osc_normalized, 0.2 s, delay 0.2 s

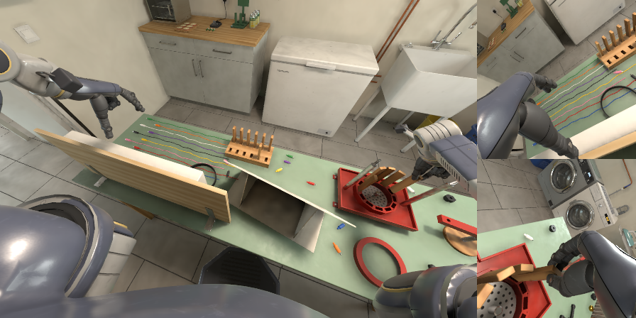R 495 -598 958, -22 -13 -97, 35 -94 4, 7, tips 15 36 124, 23 58 125, 6 57 125, -10 42 56, -22 42 51. L 402 380 1172, 0 0 -100, -98 18 0, 96, tips 15 12 123, 23 -106 124, 6 -106 125, -10 -40 66, -21 -39 60. Base. Camera 105 11 1470, 58 9 -81, 15 -99 0

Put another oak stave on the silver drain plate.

[0.005, 0.003, -0.065, 0.000, 0.000, 0.000, 1.00, 0.000, 0.000, 0.000, 0.000, 0.000, 0.000, 0.000, 0.000, 0.000, 0.000, 0.000, 0.000, 0.000, 0.000, 0.000, 0.000, 0.000, 0.000, 0.000, 0.000, 0.000, -1.00, 0.000, 0.000, 0.000, 0.000, 0.000, 0.000, 0.000, 0.000, 0.000, 0.000, 0.000, 0.000, 0.000, 0.000, 0.000, 0.000, 0.000, 0.000]
